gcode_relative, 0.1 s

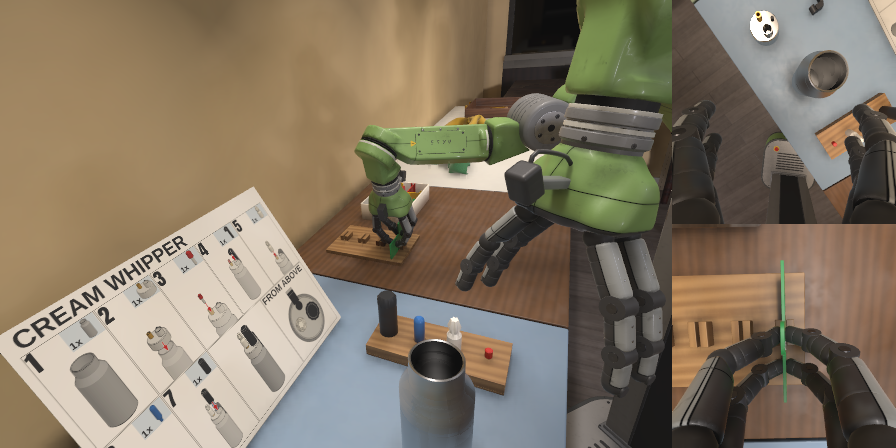R 429 -405 48, -23 -20 -95, -65 76 0, 0, tips 18 -6 146, 18 6 146, -18 7 146, -18 -6 145. L 569 125 259, 26 3 -97, 10 -99 0, 126, tips 18 74 147, 18 -74 147, -18 -74 147, -18 74 147. Base. Camera 812 325 506, -27 -85 -45, -93 36 -11

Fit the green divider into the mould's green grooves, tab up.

T1 G91 G1 X-0.1 Y-0.1 Z1.1
